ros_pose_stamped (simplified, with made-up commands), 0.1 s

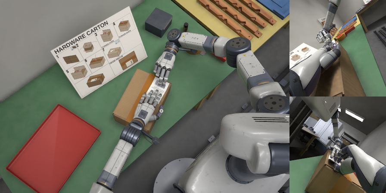R 482 -178 927, -31 64 -70, -31 63 71, 9, tips 16 38 123, 24 62 125, 6 62 125, -10 40 66, -21 39 59. L 425 -50 867, 16 -36 -92, -36 85 -39, 35, tips 56 -92 66, 27 -137 105, 5 -148 107, -17 -136 105, -41 -114 95. Base. Camera 148 233 2030, 28 -25 -93, -67 -74 0
right_pose: {position: {x: 0.4821, y: -0.1781, z: 0.9273}, orientation: {x: 0.209, y: -0.899, z: -0.376, w: 0.085}}
right_gripper: {position: 0.0090}
right_thumb: {thumb_x: 0.0162, thumb_y: 0.0377, thumb_z: 0.1231}
right_index: {index_x: 0.0240, index_y: 0.0618, index_z: 0.1254}
right_middle: {middle_x: 0.0065, middle_y: 0.0616, middle_z: 0.1247}
right_ring: {ring_x: -0.0097, ring_y: 0.0401, ring_z: 0.0660}
right_little: {little_x: -0.0210, little_y: 0.0393, little_z: 0.0595}
left_pose: {position: {x: 0.4246, y: -0.0499, z: 0.8672}, orientation: {x: -0.194, y: 0.960, z: -0.197, w: 0.042}}
left_gripper: {position: 0.0352}
left_thumb: {thumb_x: 0.0555, thumb_y: -0.0920, thumb_z: 0.0656}
left_index: {index_x: 0.0269, index_y: -0.1367, index_z: 0.1048}
left_middle: {middle_x: 0.0046, middle_y: -0.1477, middle_z: 0.1069}
left_ring: {ring_x: -0.0173, ring_y: -0.1359, ring_z: 0.1054}
left_little: {little_x: -0.0408, little_y: -0.1141, little_z: 0.0946}
base: {forward: 0.0000, left: 0.0000, turn_left: 0.000}

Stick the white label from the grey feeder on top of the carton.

right_pose: {position: {x: 0.4845, y: -0.1830, z: 0.9272}, orientation: {x: 0.208, y: -0.901, z: -0.372, w: 0.086}}
right_gripper: {position: 0.0744}
right_thumb: {thumb_x: 0.0142, thumb_y: -0.0193, thumb_z: 0.1191}
right_index: {index_x: 0.0240, index_y: 0.0808, index_z: 0.1254}
right_middle: {middle_x: 0.0065, middle_y: 0.0816, middle_z: 0.1257}
right_ring: {ring_x: -0.0098, ring_y: 0.0404, ring_z: 0.0653}
right_little: {little_x: -0.0216, little_y: 0.0393, little_z: 0.0590}
left_pose: {position: {x: 0.4250, y: -0.0487, z: 0.8720}, orientation: {x: -0.194, y: 0.964, z: -0.181, w: 0.034}}
left_gripper: {position: 0.0332}
left_thumb: {thumb_x: 0.0562, thumb_y: -0.0918, thumb_z: 0.0652}
left_index: {index_x: 0.0258, index_y: -0.1346, index_z: 0.1069}
left_middle: {middle_x: 0.0046, middle_y: -0.1458, middle_z: 0.1089}
left_ring: {ring_x: -0.0173, ring_y: -0.1319, ring_z: 0.1087}
left_little: {little_x: -0.0408, little_y: -0.1141, little_z: 0.0947}
